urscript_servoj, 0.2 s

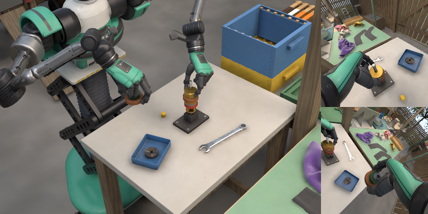R joints 91 57 -57 108 -99 84 -157, 518 -188 1116, -1 0 -100, 90 43 0, 50, tips 16 13 124, 24 78 126, 6 78 126, -10 43 56, -22 42 51. L joints 118 58 -116 120 72 -38 70, 500 87 970, -6 -41 -91, -99 17 -2, 26, tips 15 -18 124, 15 -73 125, 7 -45 62, -10 -43 56, -22 -42 51. Torso joints 241. Base. Camera 1348 -825 1941, -57 51 -64, 70 71 -6
servoj([1.5935, 1.0012, -0.9908, 1.8835, -1.7259, 1.4622, -2.7462]) # right
rq_move(122) # right
set_thumb([0.016, 0.013, 0.124]) # right
set_index([0.024, 0.078, 0.126]) # right
set_middle([0.006, 0.078, 0.126]) # right
set_ring([-0.010, 0.043, 0.056]) # right
set_little([-0.022, 0.042, 0.051]) # right
servoj([2.0526, 1.0170, -2.0214, 2.0858, 1.2561, -0.6557, 1.2192]) # left
rq_move(186) # left
set_thumb([0.015, -0.018, 0.124]) # left
set_index([0.015, -0.073, 0.125]) # left
set_middle([0.007, -0.045, 0.062]) # left
set_ring([-0.010, -0.043, 0.056]) # left
set_little([-0.022, -0.042, 0.051]) # left
set_torso([0.241])
set_base([0.000, 0.000, 0.0000])

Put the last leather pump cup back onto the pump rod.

servoj([1.5938, 1.0009, -0.9907, 1.8827, -1.7254, 1.4625, -2.7467]) # right
rq_move(162) # right
set_thumb([0.015, 0.032, 0.121]) # right
set_index([0.023, 0.069, 0.124]) # right
set_middle([0.006, 0.069, 0.124]) # right
set_ring([-0.010, 0.044, 0.055]) # right
servoj([2.0454, 1.0149, -2.0221, 2.0837, 1.2453, -0.6519, 1.2265]) # left
rq_move(226) # left
set_thumb([0.016, -0.036, 0.121]) # left
set_index([0.017, -0.055, 0.121]) # left
set_little([-0.021, -0.041, 0.052]) # left
set_base([0.000, 0.000, -0.0002])
